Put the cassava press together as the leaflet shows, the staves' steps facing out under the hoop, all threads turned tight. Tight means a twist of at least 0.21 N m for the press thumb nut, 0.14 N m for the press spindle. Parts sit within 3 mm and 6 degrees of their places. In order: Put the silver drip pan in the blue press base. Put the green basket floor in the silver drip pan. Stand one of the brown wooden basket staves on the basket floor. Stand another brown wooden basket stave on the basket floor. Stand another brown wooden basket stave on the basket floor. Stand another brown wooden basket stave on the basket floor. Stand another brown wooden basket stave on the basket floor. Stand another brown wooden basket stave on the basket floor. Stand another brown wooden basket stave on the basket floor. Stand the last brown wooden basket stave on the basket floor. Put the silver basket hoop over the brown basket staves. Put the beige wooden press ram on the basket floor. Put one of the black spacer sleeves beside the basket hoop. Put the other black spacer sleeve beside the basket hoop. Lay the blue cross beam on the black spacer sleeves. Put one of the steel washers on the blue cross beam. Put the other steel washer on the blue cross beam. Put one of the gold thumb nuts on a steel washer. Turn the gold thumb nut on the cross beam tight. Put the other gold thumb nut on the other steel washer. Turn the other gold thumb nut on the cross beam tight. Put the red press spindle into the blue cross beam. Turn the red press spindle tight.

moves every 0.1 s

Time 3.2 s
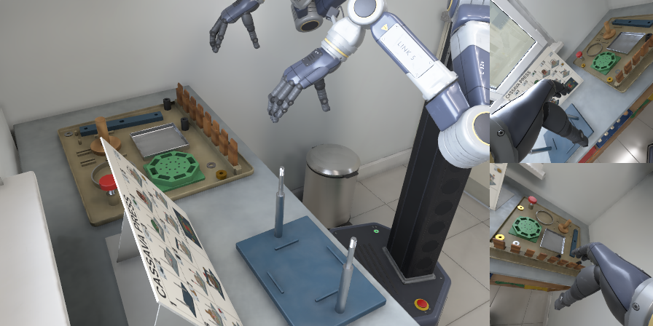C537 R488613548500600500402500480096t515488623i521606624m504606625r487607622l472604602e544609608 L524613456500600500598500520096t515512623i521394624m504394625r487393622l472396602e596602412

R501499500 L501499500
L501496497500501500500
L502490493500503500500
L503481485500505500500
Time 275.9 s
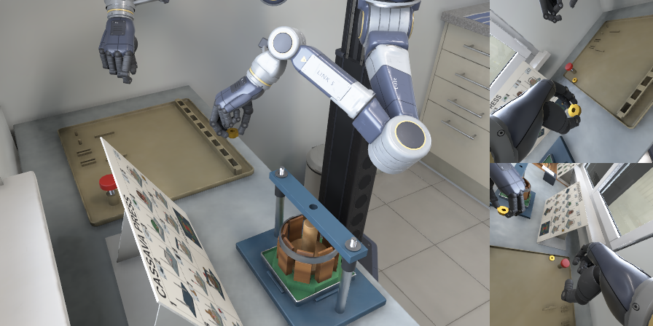C537 R427612491500600500502500400020t516523606i517571608m506543574r490541566l479539560e441576591 L489630465499600499599501516021t515472624i524436625m506436625r490459557l478459551e570616427

L522458465500488500500e515478488
L526467458500486500500r500499499e525485493
L530478452501484500500e534493499
L531488450501483499500e538500503
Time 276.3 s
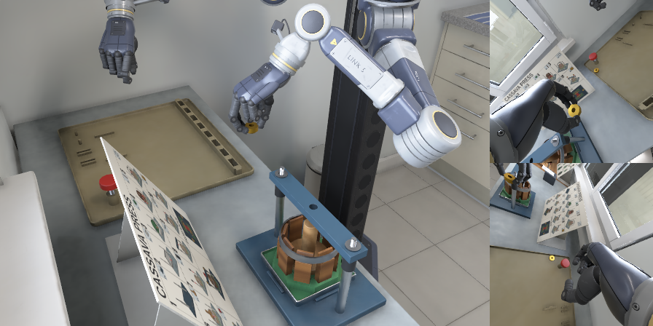C537 R427612491500600500502500400020t516523606i517571608m506543574r490541566l479539560e441576591 L500617446499600500593501537021t515472624i524436625m506436625r490458556l478458551e581610424

L531495450500484499500e537504508
L529498453500485500500e534506511
R501500501 L524501461500487500500e526506510
L518504472499490500500e518506509
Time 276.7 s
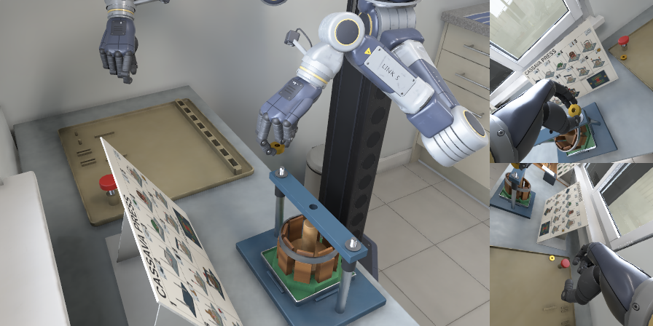C537 R427612491500600500502500400020t516523606i517571608m506543574r490541566l479539560e441576591 L512617427499600500583501556021t515472624i524436625m506436625r490458556l478458551e595612429

L510510485499494500500
L504514495
L501509500
hold
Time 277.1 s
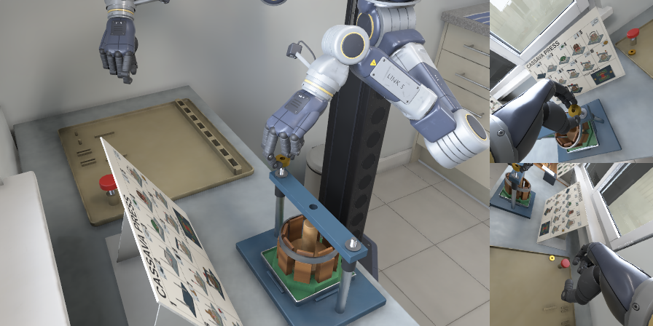C537 R427612491500600500502500400020t516523606i517571608m506543574r490541566l479539560e441576591 L514622424499600500581501559021t515472624i524436625m506436625r490458556l478458551e599616432

hold
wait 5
L501500502
hold
L501499501
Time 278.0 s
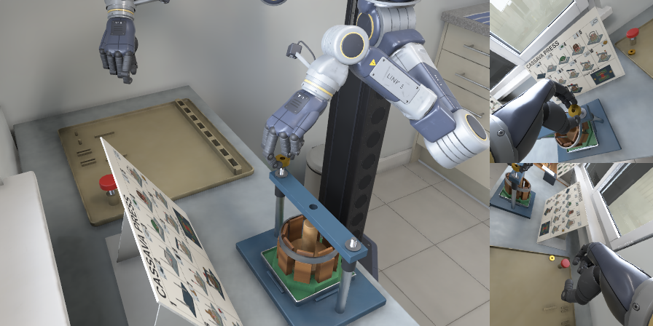C537 R427612491500600500502500400020t516523606i517571608m506543574r490541566l479539560e441576591 L514622425499600500581501559021t515472624i524436625m506436625r490458556l478458551e599616432

hold
hold
L500501501501500499500
L500502502502500499500
L501503502
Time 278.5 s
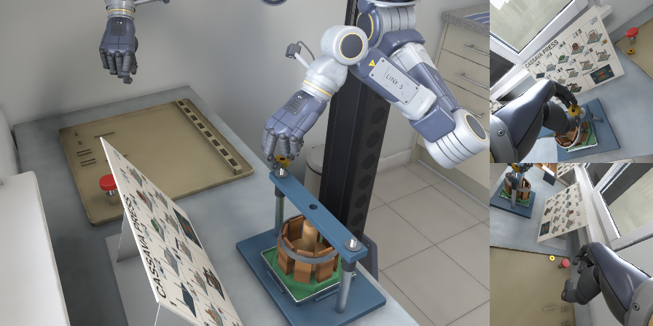C537 R427612491500600500502500400020t516523606i517571608m506543574r490541566l479539560e441576591 L513622425500600501581499559021t515472624i524436625m506436625r490458556l478458551e599616432

L501504502501500499500
L501504501
L500505501
L500506501
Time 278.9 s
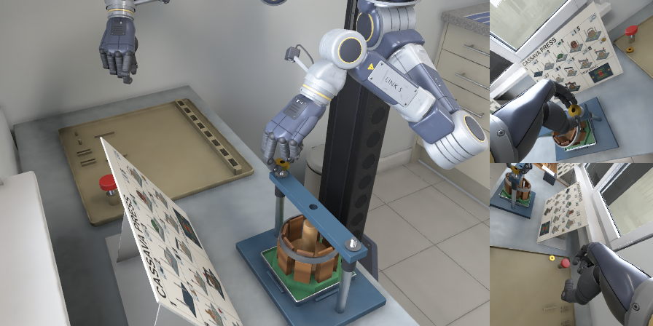C537 R427612491500600500502500400020t516523606i517571608m506543574r490541566l479539560e441576591 L514625425501600502581498559021t515472624i524436625m506436625r490458556l478458551e599617433

L501505501500502501500
L501503501500514500500
L501500502500527500500
L501500502500538500500e506497501
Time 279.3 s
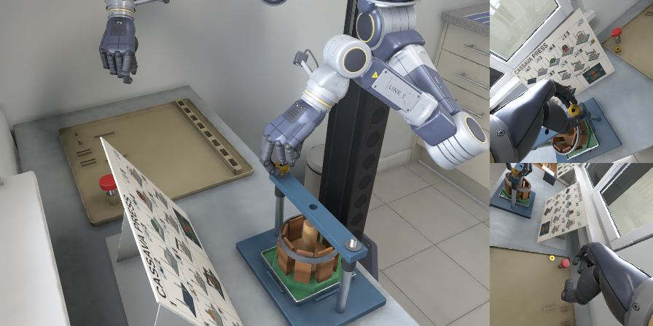C537 R427612491500600500502500400020t516523606i517571608m506543574r490541566l479539560e441576591 L513626425501600502591498541021t516472624i524436625m506436625r490458556l478458551e601619435

L501500501500544500500
L501500501500546500500
L501500502501547500500
L501500502501547500500
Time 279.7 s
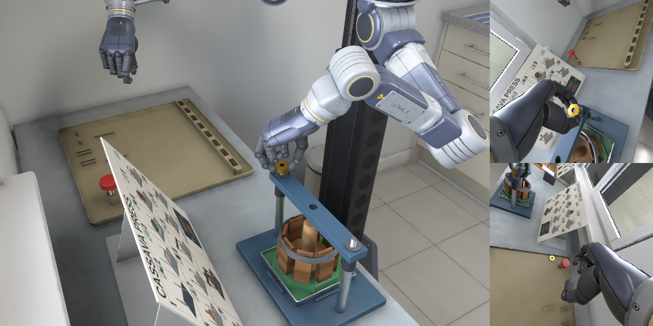C537 R427612491500600500502500400020t516523606i517571608m506543574r490541566l479539560e441576591 L513626425502600501596498474021t516472624i524436625m506436625r490458556l478458551e599616432

L501500501500547500500e477482482
L501500502500547500500e480467478
L501500502500546499500e484454477
L501500501500541500500e484451480
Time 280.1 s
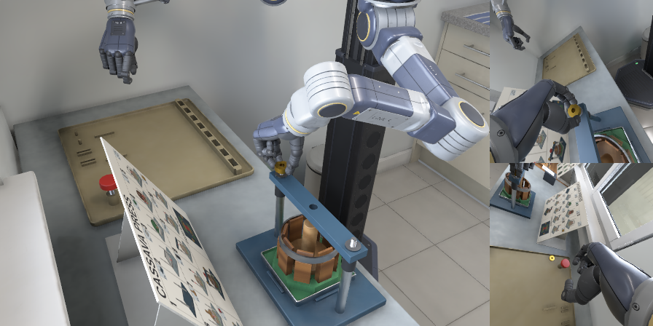C537 R427612491500600500502500400020t516523606i517571608m506543574r490541566l479539560e441576591 L513626425503600500556498417021t516472624i524436625m506436625r490458556l478458551e591603423

L502500501500533500500e483460486
L502499501500519500500
Le496492498
hold
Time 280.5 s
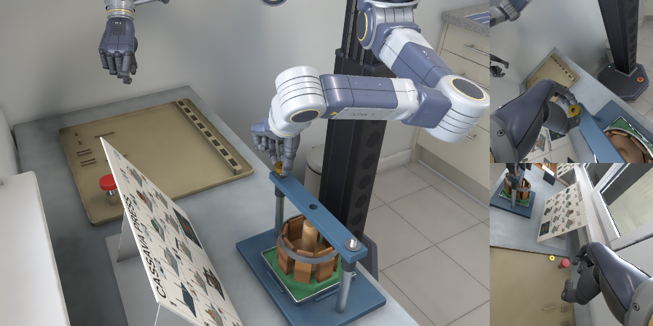C537 R427612491500600500502500400020t516523606i517571608m506543574r490541566l479539560e441576591 L513626425503600499527499404021t516472624i524436625m506436625r490458556l478458551e587592420

hold
L501500501
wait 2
Lt501489497i499505498m500505498
Lt501500500i500501500m500501500
Lt500502500i500498500m500499500
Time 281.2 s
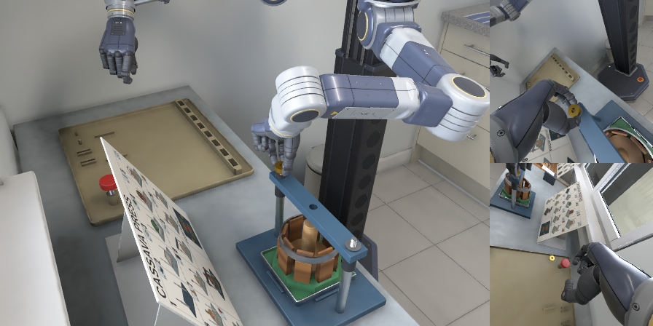C537 R427612491500600500502500400020t516523606i517571608m506543574r490541566l479539560e441576591 L513626425503600499527499404023t515474624i524435625m505436625r490458556l478458551e587591420

Lt500502500i500497500m500497500
Lt500503500i500496500m500496500
Lt500504500i500494500m500494500r500501502l500501501
Lt500503500r500503503l500500503
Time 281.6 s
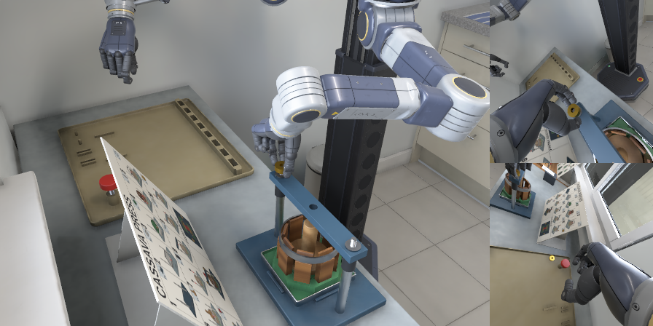C537 R427612491500600500502500400020t516523606i517571608m506543574r490541566l479539560e441576591 L514626425503600499527499404032t515477624i524430625m506430625r490459557l478459552e587591420

Lm501497500r500501506l500501503
Lr500500504l501502506
Lr500501503
L500500503500500501500r500500502l500500503
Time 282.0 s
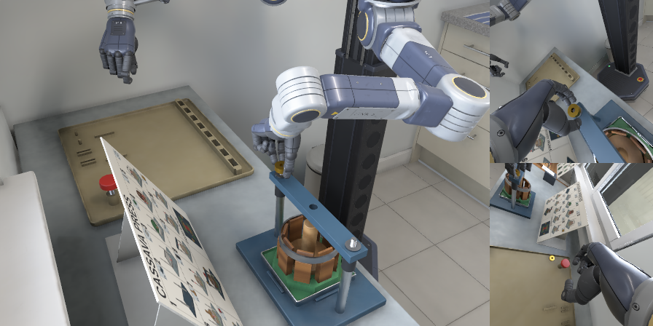C537 R427612491500600500502500400020t516523606i517571608m506543574r490541566l479539560e441576591 L513626425502600499527499404035t515478624i524428625m506428625r490460563l479461558e587592420

L500501506500500502500r500500502l500500502
L495501508501497502500r500500502
L486500507501491501500r500500502
L481500510500488501500r500500502
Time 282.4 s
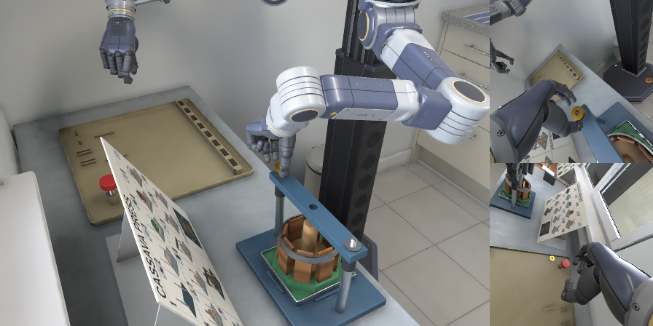C537 R427612490500600500502500400020t516523606i517571608m506543574r490541566l479539560e441576591 L510627427500600500536500407040t516484625i524428625m506428625r490460565l478461559e587593420

L484500516500487500500t498494499
L493500520500486500500t499492499e508503502
L505499521500486500500t502490499e520504505
L515499514500486500500t505492500e524505507
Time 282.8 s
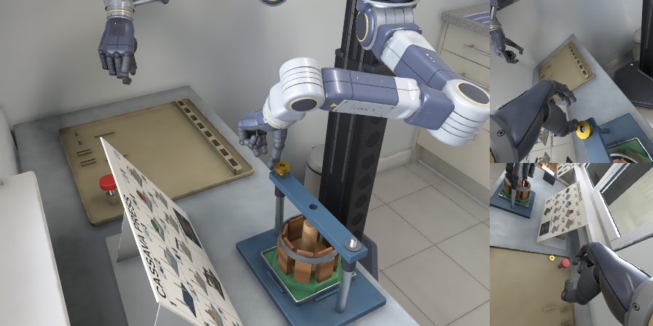C537 R427612491500600500502500400020t516523606i517571608m506543574r490541566l479539560e441576591 L507627434500600500554500416031t509474623i524428625m506428625r490460566l478461559e590595421

L520500503500486500500t508496501e527506509
L518501491500485500500t508502501e523503508
L511501482500485500500t505505501e516501506
L501501478500486500500t502508501e508500503
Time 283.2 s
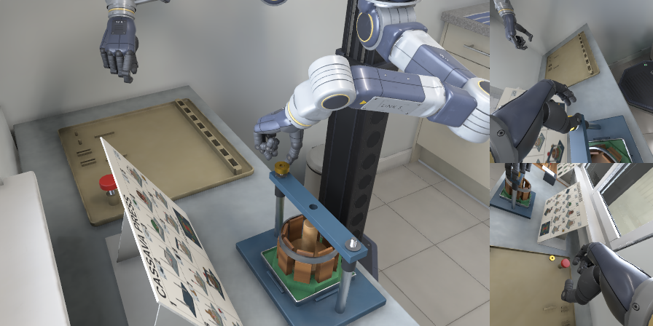C537 R427612491500600500502500400020t516523606i517571608m506543574r490541566l479539560e441576591 L513627430500600500571500429027t521471623i524428625m506428625r490460566l478461559e600596424

L492501478500486500500t498510502e498498499
L484501484500486500500t495509501e494498497
L478500493500486501500e491497496
L479499504499486501500t492497499
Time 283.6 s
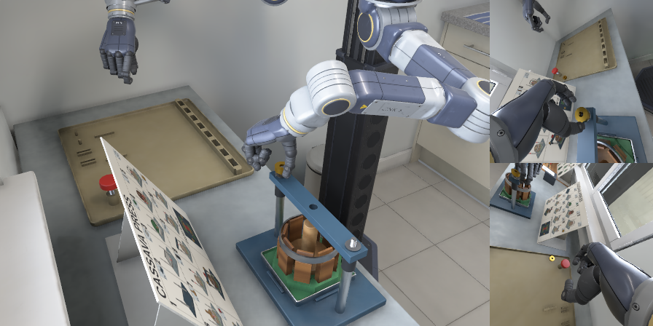C537 R427612490500600500502500400020t516523606i517571608m506543574r490541566l479539560e441576591 L506627424500600500584500446044t517488625i524428625m506428625r490460566l478461559e599595424

L485499514499486500500t494492499
L494499520500486500500t497490499
L505499521500486500500t503490500
L515499515500486500500t509493501
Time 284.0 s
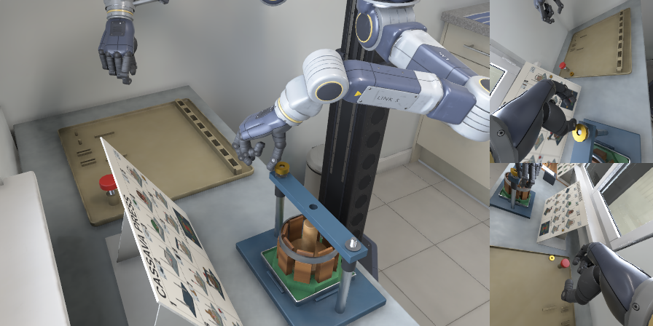C537 R427612491500600500502500400020t516523606i517571608m506543574r490541566l479539560e441576591 L504627431500600500593499464029t507472623i524428625m506428625r490460566l478461559e601594424

L522500503500486500500t510500501
L521501491500486500500t509506502e523500511
L514502481500485500500t504509502e517498508
L505502477500485500500t500511502e506496503
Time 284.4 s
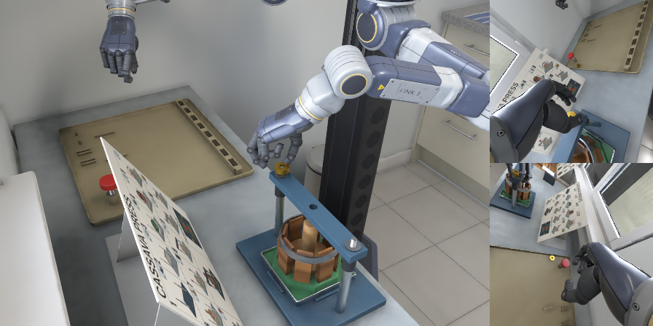C537 R427612491500600500502500400020t516523606i517571608m506543574r490541566l479539560e441576591 L511627428500600500598500482028t522471624i524428625m506428625r490460566l478461559e610594429

L495501476500486500500t495510501e496494497
L487501481500486500500t493505500
L480500490499486500500t492498499
L481499502499486500500t494493499
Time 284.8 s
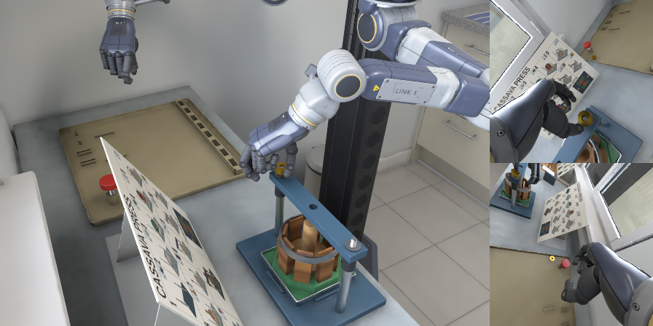C537 R427612490500600500502500400020t516523606i517571608m506543574r490541566l479539560e441576590 L506628420501600500600499506045t513488625i524428625m506428625r490460566l478461559e608592427

L485499514500486501500t497489499
L495499520500486501500t502489500
L506499521500486500500t509491500e506492501
L516500515500486500500t511499501e511492505
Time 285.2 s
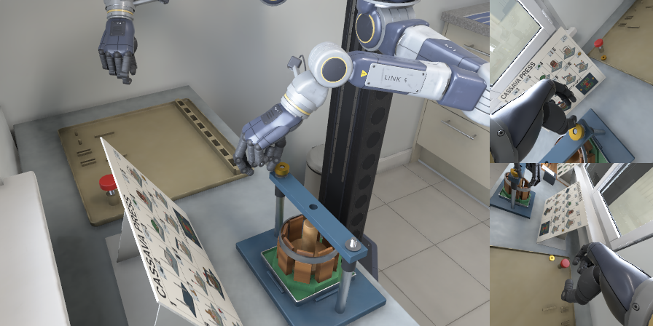C537 R427612491500600500502500400020t516523606i517571608m506543574r490541566l479539560e441576591 L504627426500600500597500526025t511468622i524428625m507428625r490460566l478461559e607589426

L523501505500485500500t510506502
L523501493500485499500t505510502
L517502482500486499500t500512502
L508502477500486500500t496511502
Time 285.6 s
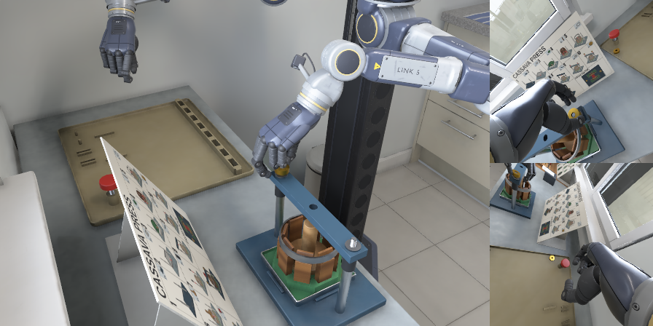C537 R427612491500600500502500400020t516523606i517571608m506543574r490541566l479539560e441576591 L511627423500600500589500546037t524481625i524428625m507428625r490460566l478461559e613588429

L499501475499485500500t493506501
L490500481499486500500t493498500
L483500490499486500500t494492499
L482500502500486500500t498488499e472491486
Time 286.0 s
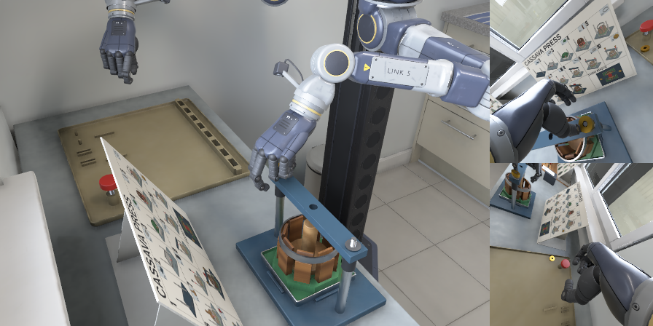C537 R427612490500600500502500400020t516523606i517571608m506543574r490541566l479539560e441576590 L508628416500600500577500564043t508486624i524428625m507428625r490460566l478461559e607587426

L486499514500486500500t503487499
L495499521500486500500t508491500
L507500522500486500500t510499501
L517500516499485500500t509506502
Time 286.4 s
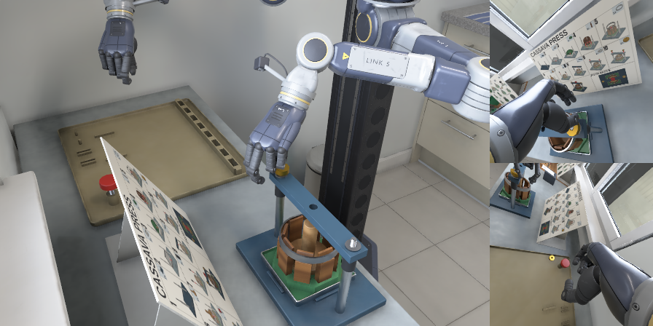C537 R427612491500600500502500400020t516523606i517571608m506543574r490541566l479539560e441576591 L506628423500600500563500578023t517467622i524428625m507428625r490460566l478461559e600584422

L523501506499485500500t504511502
L524501495500486499500t499512502
L520501485500486499500t495512502e508497502
L512501479500485499500t493506501e501496499
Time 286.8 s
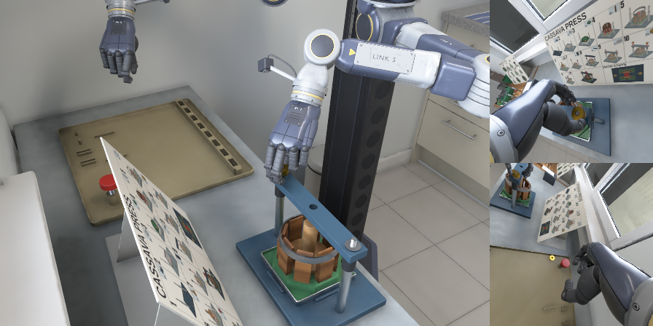C537 R427612491500600500502500400020t516523606i517571608m506543574r490541566l479539560e441576591 L514628421500600500545500589042t521486625i524428625m507428625r490460566l478461559e603584424

L502500477500485499500t492499500e490497495
L495500480499489500500t493493499e485499495
L493500484t496487499e489499497
L494500491500498500500t501487499
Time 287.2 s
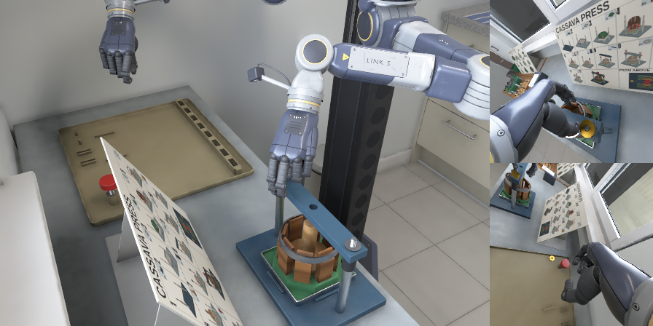C537 R427612490500600500502500400020t516523606i517571608m506543574r490541566l479539560e441575591 L513628413500600500533500594040t511483625i524428625m507428625r490460566l478461559e600583422

Lt503492499
Lt503498500
hold
hold
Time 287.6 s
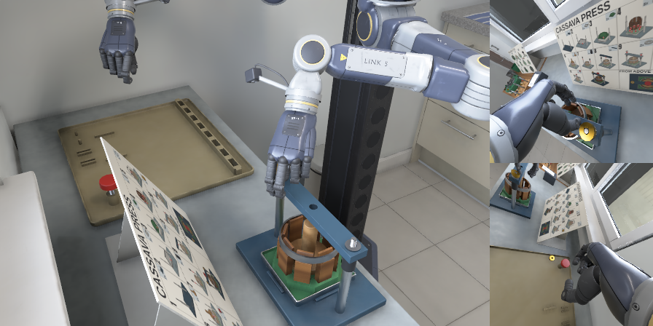C537 R427612491500600500502500400020t516523606i517571608m506543574r490541566l479539560e441576591 L512628413500600500533500595034t515477624i524428625m507428625r490460566l478461559e599583422

hold
Lt500501500
hold
hold
L501500503
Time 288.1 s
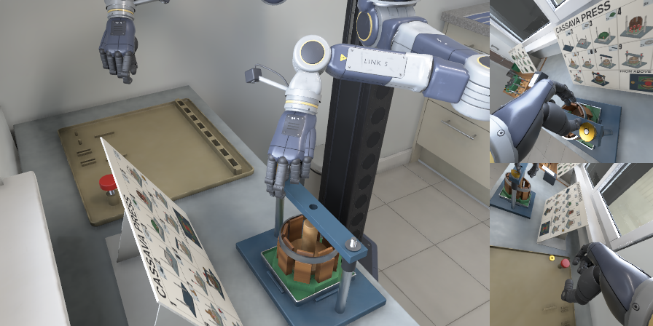C537 R427612491500600500502500400020t516523606i517571608m506543574r490541566l479539560e441576591 L512628412500600500533500595035t515478624i524428625m507428625r490460566l478461559e599583422

L499500505
L490500509
L483500514
L487500522500501501500t506502501
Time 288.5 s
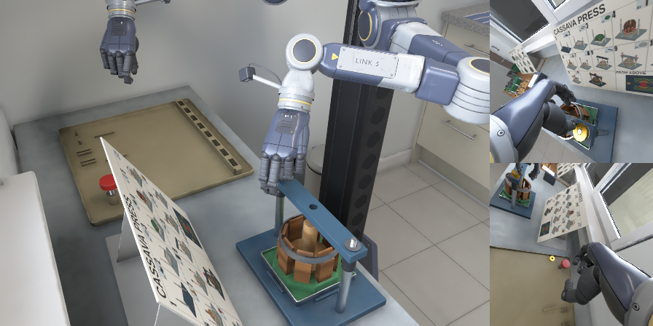C537 R428612490500600500503500400020t516523606i517571608m506543574r490541566l479539560e441576591 L509628415501600500532500595028t505471622i524428625m507428625r490460566l478461559e594583420

L495500527t511506502e488498497
R499500504500500500500 L499500527t513512503
L500500525t513518505i500502500m500502500
L499501520t513526507
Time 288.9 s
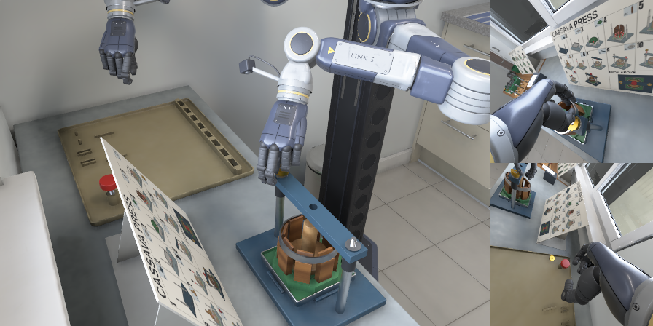C537 R427612490500600500502500400020t516523606i517571608m506543574r490541566l479539560e442576591 L509627421499600499533501594013t512456618i524429625m506429625r490460566l478461559e592582420

L503503513t513532507
L512504509t509534506
L518500502t499508501
L513500500t493493499
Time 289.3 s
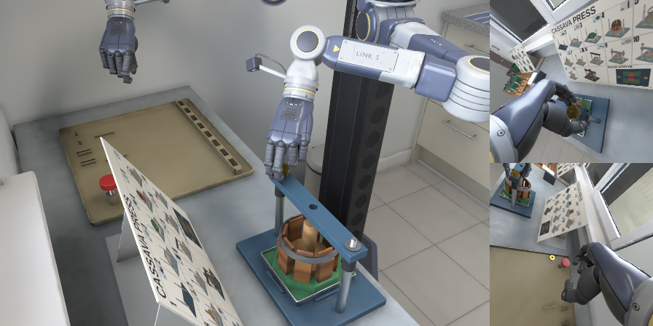C537 R427612491500600500502500400020t516523606i517571608m506543574r490541566l479539560e441576591 L513628425500600500533500594042t522487625i524430625m506430625r490460566l478461559e595583421

Lt492488499
hold
L500499502t498495499i500504500m500503500
Lt499495500i500505500m500504500
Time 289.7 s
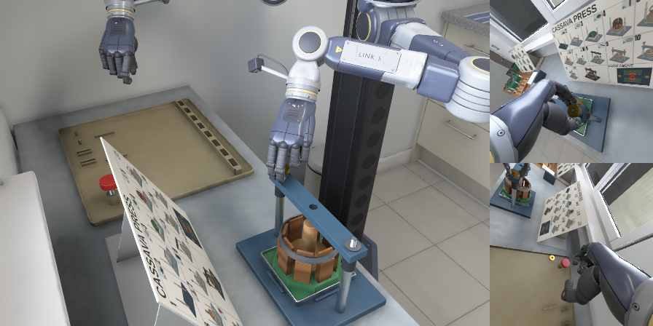C537 R427612491500600500502500400020t516523606i517571608m506543574r490541566l479539560e441576591 L513628425500600500533500594029t515476624i524432625m506432625r490460566l478461559e596584421

Li500505500m500504500
Lt500496500i500505500m500504500
Lt500501500i500501500m500504500
Lm500505500
Lt500492498i499504499m500502499
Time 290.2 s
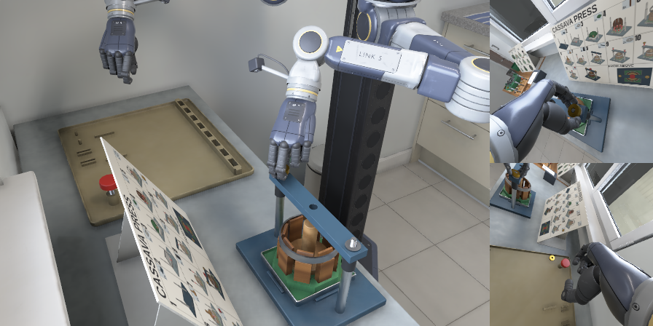C537 R427612491500600500502500400020t516523606i517571608m506543574r490541566l479539560e441576591 L513628425500600500533500594025t515476625i524435626m507437626r490460566l478461559e596583421

Lt502477494i498511497m499507497r500499498l501500498
Lt502472491i498513496m499509495r500500497
Lm499510496r500500497l501500497
Li498514496m500511496r500500497
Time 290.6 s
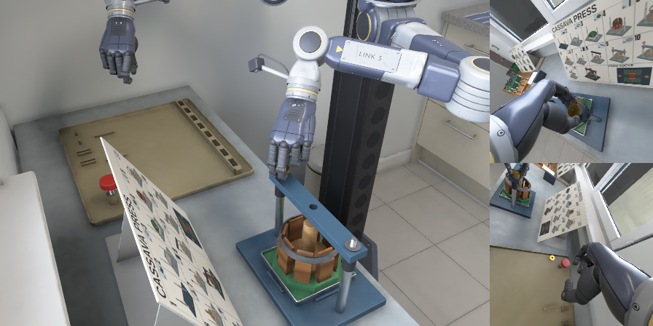C537 R427612491500600500502500400020t516523606i517571608m506543574r490541566l479539560e441576591 L514628425500600500533500594020t514472624i524436625m506437625r490460563l479460557e596584421

Lt504475492r500500497l500500498
Lr500500497l500500498
hold
Lr500499497l500499498
hold
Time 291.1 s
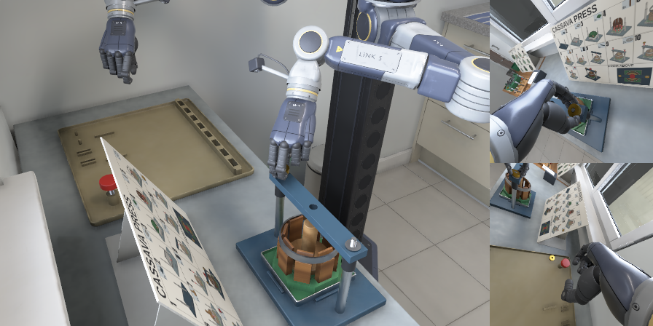C537 R427612491500600500502500400020t516523606i517571608m506543574r490541566l479539560e441576591 L514628425500600500533500594020t515472624i524436626m506437625r490460559l479460554e596584421

Lr500499498l500499498
hold
Li498514495r499499498l500499498
L500499501500501500500
L500499501500509500500
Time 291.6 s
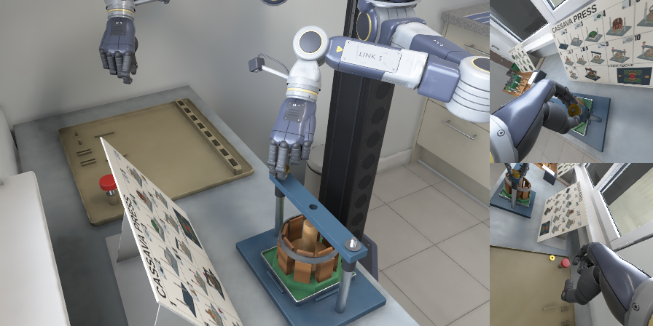C537 R427612491500600500502500400020t516523606i517571608m506543574r490541566l479539560e441576591 L514628425500600500534500594020t515472624i524437626m506437625r490459556l478458551e596584421

L500499501500518500500r500498499
L500499501500524500500e528501510
L500500501500528500500t502471489i498515494m499510495
L500499502500530500500t500468487i498518493m499510494
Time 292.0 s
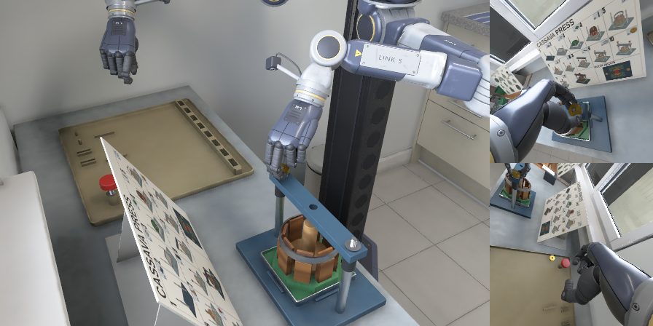C537 R427612491500600500502500400020t516523606i517571608m506543574r490541566l479539560e441576591 L514628424500600500563500578019t520472624i523436626m506440624r490457556l478458551e607584426

L499499503500531500500t498465485i497520492m500511494e523505513
L499499503500528501500t496466486i497521492m500510495
L500498502500522501500t495467486
L499498502500513500500t493468486i497522492
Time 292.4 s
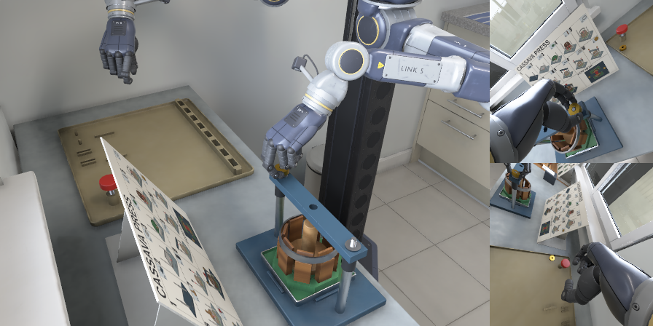C537 R427612490500600500502500400020t516523606i517571608m506543574r490541566l479539560e441576590 L514628424500600500588500547017t523470624i524435626m504441623r490457556l478458551e615587431

L499499503499505500500
Lt491468486
hold
Lt489468486
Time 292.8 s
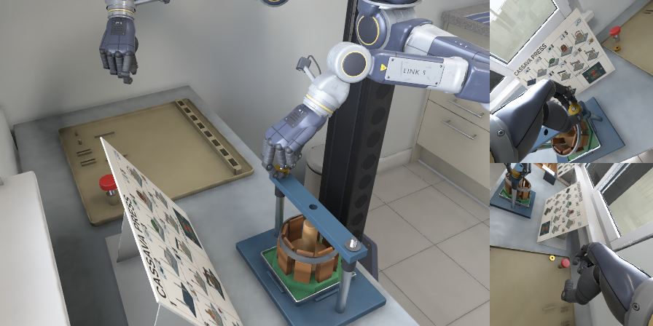C537 R427612491500600500502500400020t516523606i517571608m506543574r490541566l479539560e441576590 L514628424500600499590500544017t523470624i524435626m504441623r490457556l478458551e616587431

hold
Lt488468486
hold
L499499502500502500500t488468486
